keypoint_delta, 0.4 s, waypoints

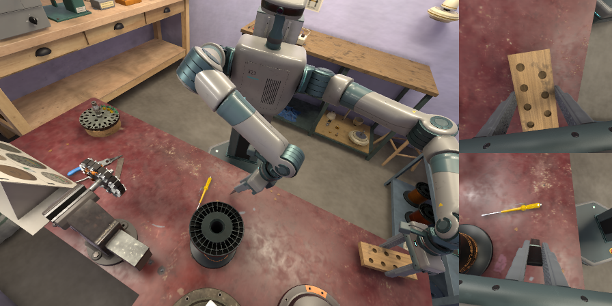R 125 653 414, -33 91 24, 59 0 81, 25. L 624 701 192, 0 100 0, 24 0 97, 76. Base. Camera 747, 10 75 65, 99 -13 0

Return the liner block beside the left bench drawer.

R514519491505500506493500491 L499528500497500490502500510 B500500500
